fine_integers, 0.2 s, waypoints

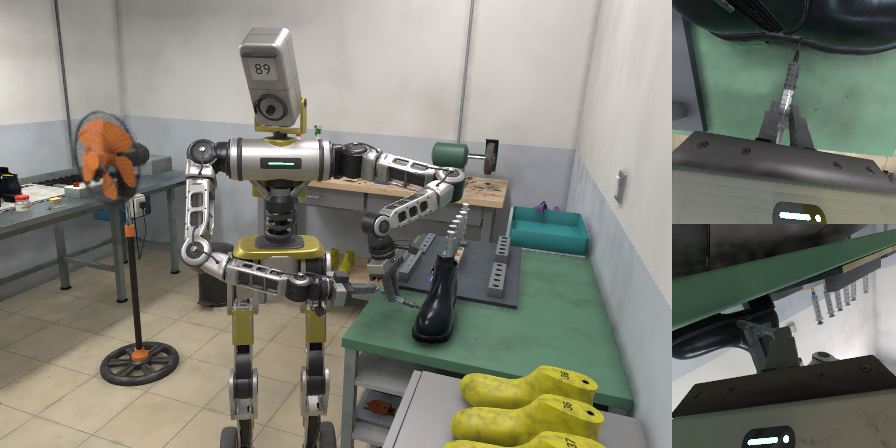R 307 244 56, -17 98 -10, -98 -16 10, 0. L 346 297 53, -1 29 -96, 76 -62 -20, 16. Base. Camera 1590 -43 624, -95 13 -28, 13 99 4
30656,24422,5593,-13635,12793,13478,0,34581,29704,5263,-26021,-12018,-1584,1562,0,0,0

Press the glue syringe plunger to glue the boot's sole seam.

30624,25061,5595,-13601,12825,13420,10,34093,29675,5465,-25983,-12148,-1456,929,-3,10,4
